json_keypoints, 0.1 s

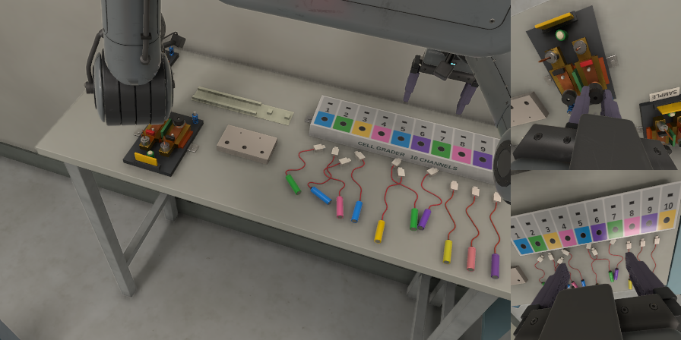R 367 -154 185, 0 0 -100, 0 -100 0, 94. L 253 421 75, -1 1 -100, 47 88 0, 23. Base. Camera -435 -39 819, 61 20 -77, 33 -94 2
{"right": {"points": [367.0, -154.3, 304.9, 367.0, -97.4, 184.8, 367.0, -211.4, 184.9]}, "left": {"points": [253.9, 420.6, 195.2, 263.3, 440.2, 75.2, 243.2, 402.6, 75.1]}, "base": [0.0, 0.0, 0.000]}

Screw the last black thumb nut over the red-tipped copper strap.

{"right": {"points": [366.7, -153.8, 305.1, 366.7, -96.8, 185.1, 366.7, -210.8, 185.1]}, "left": {"points": [253.6, 420.8, 192.2, 262.3, 438.6, 72.2, 244.1, 404.2, 72.1]}, "base": [0.0, 0.2, 0.000]}
